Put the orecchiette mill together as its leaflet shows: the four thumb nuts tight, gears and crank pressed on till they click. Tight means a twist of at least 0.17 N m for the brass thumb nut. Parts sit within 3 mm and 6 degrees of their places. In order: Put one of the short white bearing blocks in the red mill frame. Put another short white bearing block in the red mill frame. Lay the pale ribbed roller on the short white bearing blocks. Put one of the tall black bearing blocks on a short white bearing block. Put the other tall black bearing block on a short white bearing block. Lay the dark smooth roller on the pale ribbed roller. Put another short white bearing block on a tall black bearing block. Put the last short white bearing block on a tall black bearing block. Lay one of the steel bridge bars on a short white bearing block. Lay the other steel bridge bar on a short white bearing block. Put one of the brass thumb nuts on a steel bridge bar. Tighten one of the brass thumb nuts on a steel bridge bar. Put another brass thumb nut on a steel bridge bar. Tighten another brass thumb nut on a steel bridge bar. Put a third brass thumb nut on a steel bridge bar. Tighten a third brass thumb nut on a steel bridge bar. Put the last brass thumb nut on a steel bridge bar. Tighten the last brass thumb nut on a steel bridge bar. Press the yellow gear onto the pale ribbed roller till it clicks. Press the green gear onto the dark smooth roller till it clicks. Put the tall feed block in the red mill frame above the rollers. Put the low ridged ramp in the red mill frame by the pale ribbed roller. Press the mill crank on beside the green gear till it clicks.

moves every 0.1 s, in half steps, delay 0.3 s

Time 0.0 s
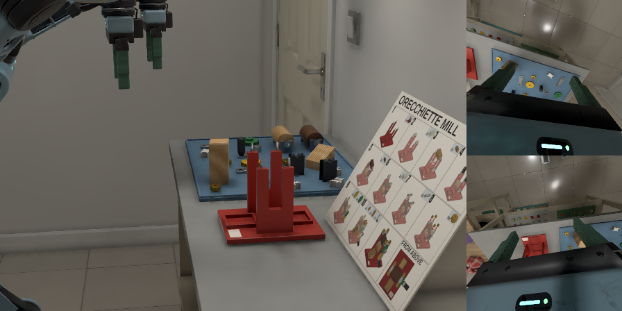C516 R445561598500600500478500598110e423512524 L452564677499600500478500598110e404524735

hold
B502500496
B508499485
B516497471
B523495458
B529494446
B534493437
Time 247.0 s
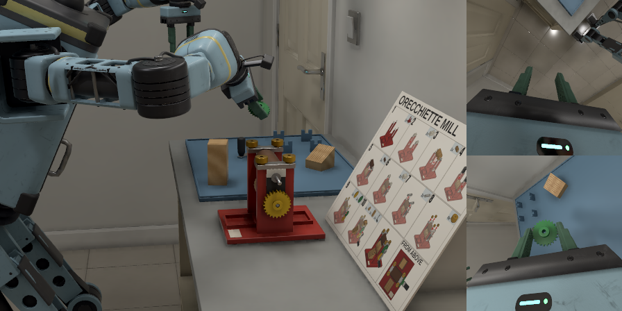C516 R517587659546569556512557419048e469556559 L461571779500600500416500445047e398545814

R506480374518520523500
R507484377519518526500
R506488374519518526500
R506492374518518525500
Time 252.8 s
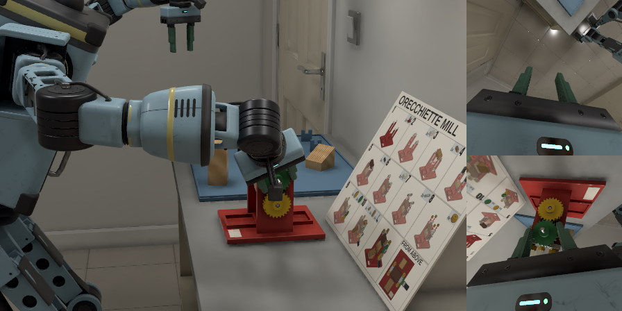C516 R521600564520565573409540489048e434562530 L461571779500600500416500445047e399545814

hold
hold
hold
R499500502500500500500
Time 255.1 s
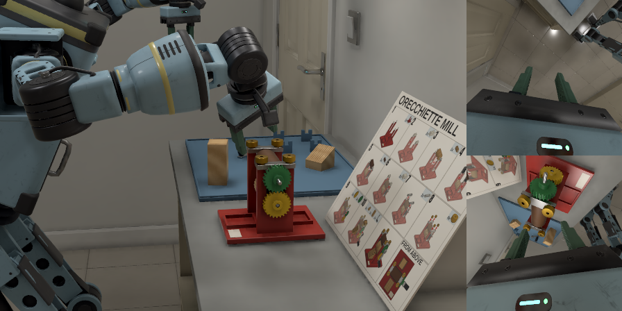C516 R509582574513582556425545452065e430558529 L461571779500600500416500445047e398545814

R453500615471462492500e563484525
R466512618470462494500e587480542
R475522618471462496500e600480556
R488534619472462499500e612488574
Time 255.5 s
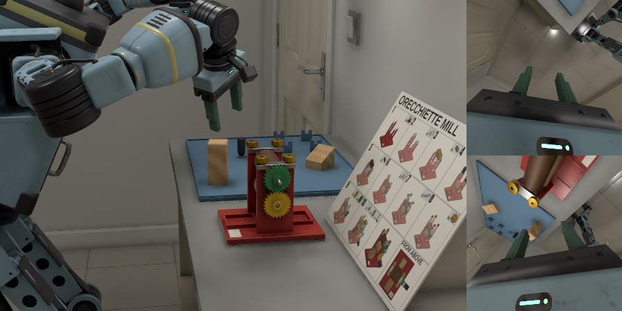C516 R496578597510592539445537425065e433556530 L461571779500600500416500445047e398545814

R498542617474464500500e612494590
R503548615476464500500e605496604
R504548611478464501500
R503550593481470503500
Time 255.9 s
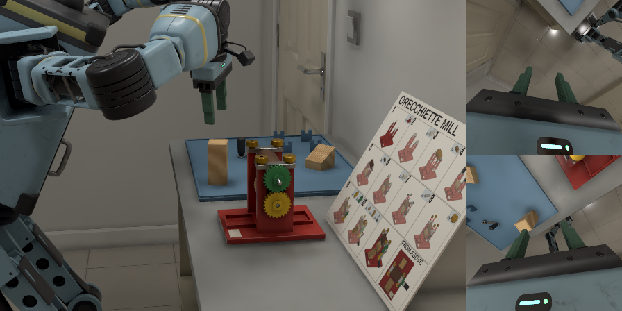C516 R491584623504598519471519406065e454552543 L461571779500600500416500445047e398545814

R503548573486478503500
R500542539493488501500
R500532511497496501500
R501518498
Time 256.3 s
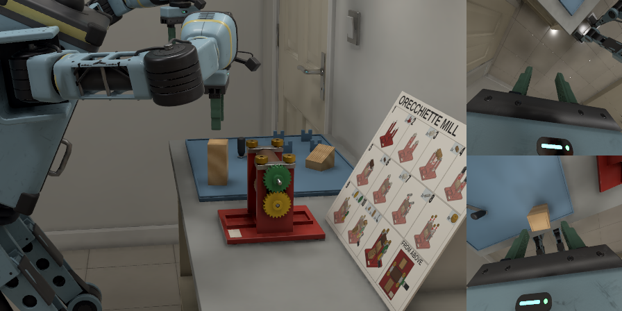C516 R491595645500600503494503400065e474552567 L461571780500600500416500445047e398545814

R500506500
hold
R500500500
hold
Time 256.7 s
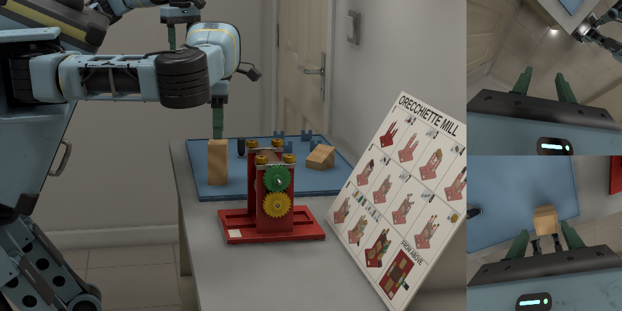C516 R491601649499600500498500400065e477555573 L461571779500600500416500445047e398545814

hold
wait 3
R497516497501506498500
R496532494501510498500
R496540494501508498500
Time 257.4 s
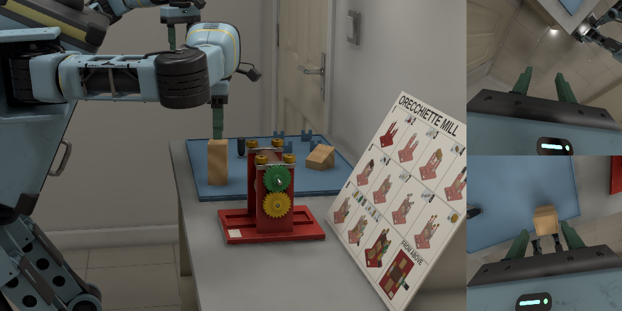C516 R491601649499600501498501400065e477555573 L461571779500600500416500445047e398545814

R499538497
R500526500
R500512500
R500506500
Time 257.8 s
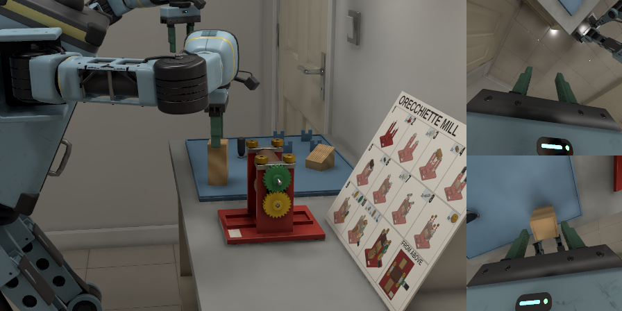C516 R491606648501600501492501400065e477558572 L461571779500600500416500445047e398545814

hold
R500500500
R500500500500500500460
R500500500500500500460
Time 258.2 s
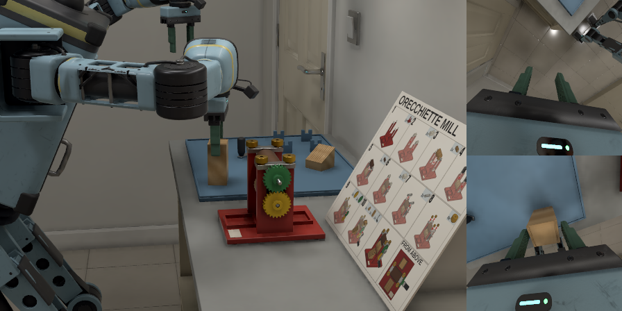C516 R491610648501600501492501400065e477560571 L461571779500600500416500445047e398545814

R500500500500500500460
R500500500500500500490
R500500500500500500490
R500500500500500500490
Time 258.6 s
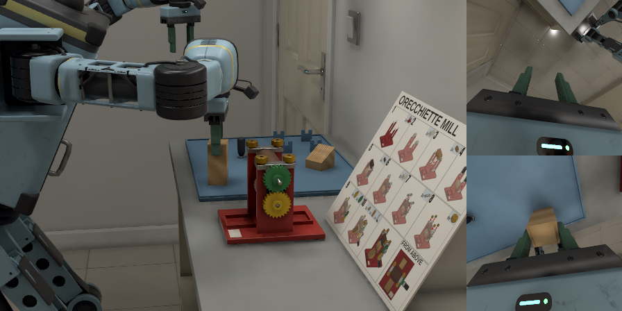C516 R491610648501600501492501400050e477560571 L461571779500600500416500445047e398545814

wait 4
R500478500
R500452500
R500418500e499452502
R502392494
R507382473500498500500
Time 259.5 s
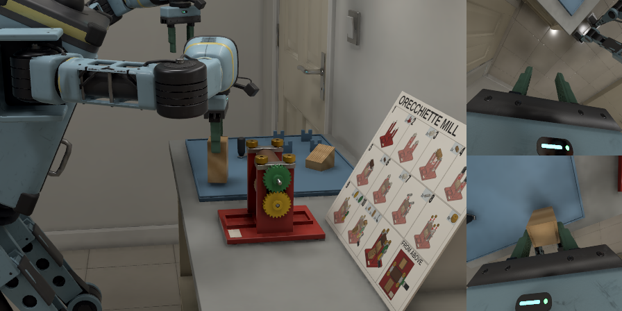C516 R491607648501600501492501400049e477559571 L461571779500600500416500445047e398545814

R514392447e476448470
R522410418499494502500e460448446
R526430398499490502500e449460437
R537446390500490500500e446470438
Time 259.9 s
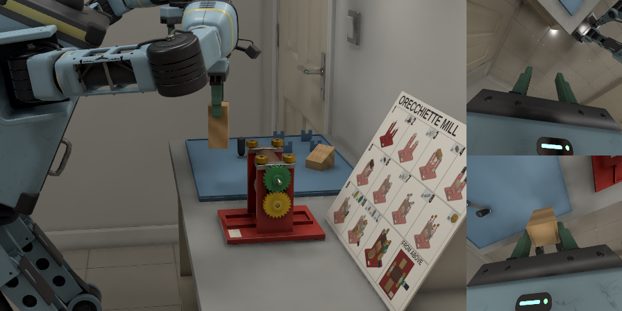C516 R492584644501600501493502400049e475548571 L461572780500600500416500445047e398545814

R548454390498492499500e452472451
R560456395498490499500e462476466
R571458402498490499500e472468484
R582462407498490499500e487474499
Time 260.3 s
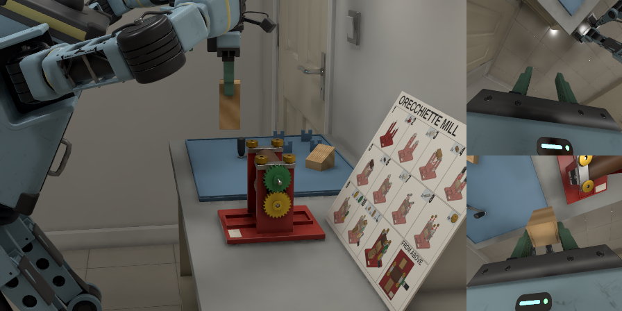C516 R499570621500600502500502400049e465539558 L461572779500600500416500445047e398545814

R588468412498490499500e501476513
R588490418498490499500e511486520
R579516427498490499500e517500521
R560546447
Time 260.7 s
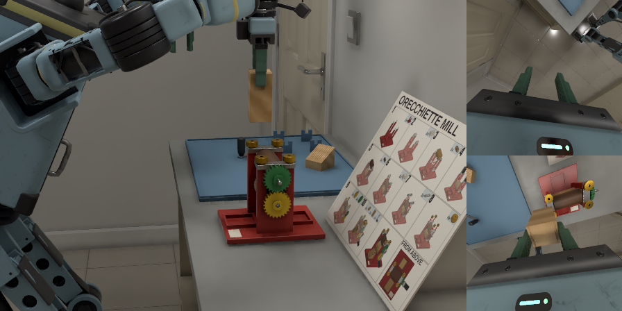C516 R515561600500600502508502400049e460533553 L461571779500600500416500445047e398545814

R538570466499498497500
R521584483
R509590495
R502590501
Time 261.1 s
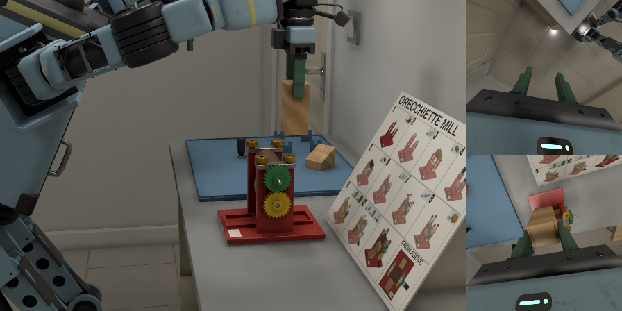C516 R531566587500600502513502401049e463533557 L461571779500600500416500445047e398545814

R499588502
R499582502
R499574502500498500500
R500554500
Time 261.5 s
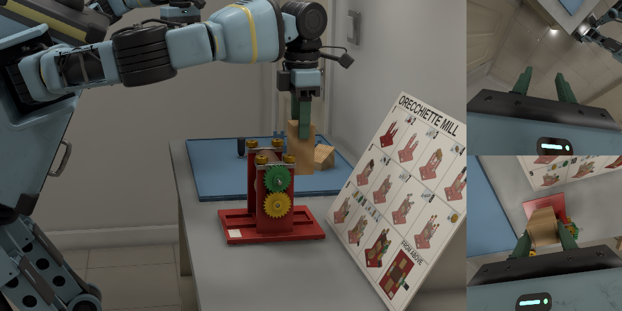C516 R533586585501600502513501401049e463542554 L461571779500600500416500445047e398545814

R500534500
R497516501
hold
R500498500
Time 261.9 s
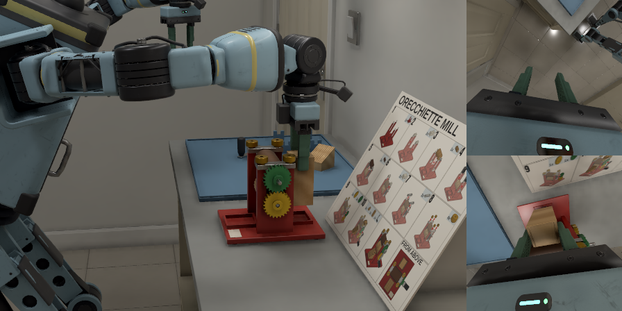C516 R533600585501600501514501401049e463548552 L461571779500600500416500445047e398545814

hold
hold
R503502503493500506500
R503506508486500512500
R504510511483500514500
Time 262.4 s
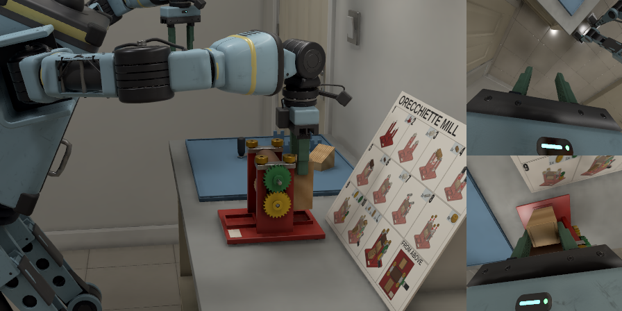C516 R532602585501600501514501401049e463549552 L461571779500600500416500445047e398545814

R505510509486502513500
R502512505490502509500
R499516502
R501512503
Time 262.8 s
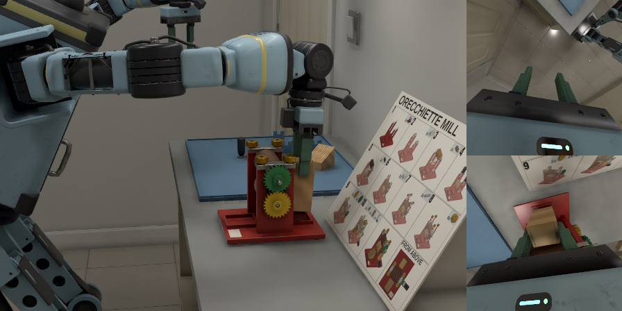C516 R533603587492599492514493401049e467548557 L461571779500600500416500445047e398545814

R505506504
R506500507
R502500505501500498500
R499502502505500493500
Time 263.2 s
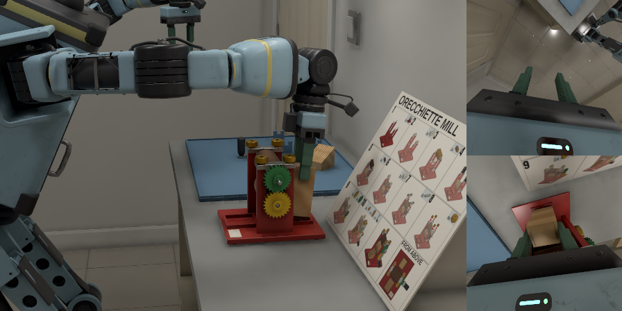C516 R534606588490599489513490401049e470549561 L461571779500600500416500445047e398545814

R499502497510498491500
R498504495513498490500
R496506494514500488500
R493506495514500487500
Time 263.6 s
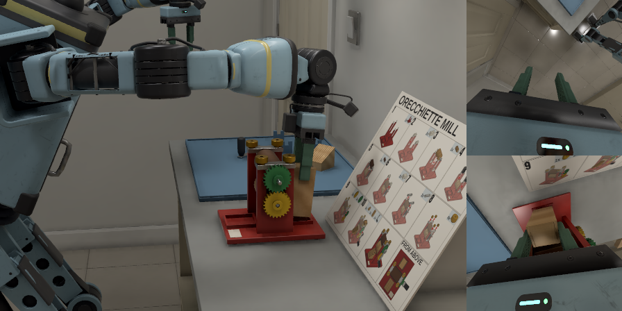C516 R533606588491599490513491401049e470550561 L461571779500600500416500445047e399545814

R495506496514500488500
R497506497509500493500
R499506497505500498512
R498504499
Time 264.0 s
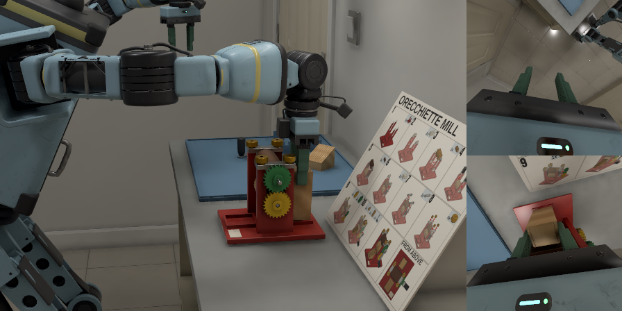C516 R532607586499600499513499401049e465551554 L461571779500600500416500445047e398545814

hold
hold
hold
hold
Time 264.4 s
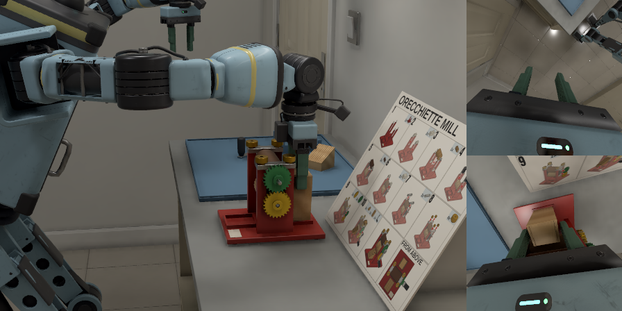C516 R532608586500600502513502401061e463552551 L461571779500600500416500445047e398545814

hold
R500480500
R500458500
R500434500
R502422501
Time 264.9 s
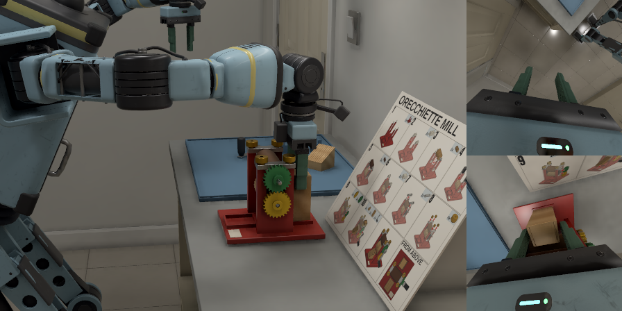C516 R532608586500600502513502401061e462552551 L461571779500600500416500445047e398545814

R503414503
R504420515501498498504e507464514
R513460556502488494500e518478525
R523504597507476490500e529496534
